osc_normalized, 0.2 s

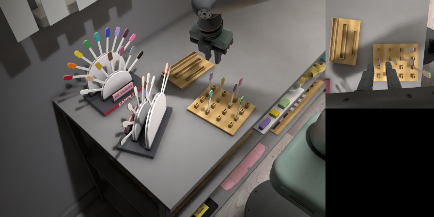R 432 115 188, 4 -28 -96, -99 -16 0, 22. Camera 21 716 793, 48 -44 -76, -71 -70 -4

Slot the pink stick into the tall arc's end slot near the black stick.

[-0.265, -0.158, -0.060, -0.219, -0.027, -0.084, 0.60]
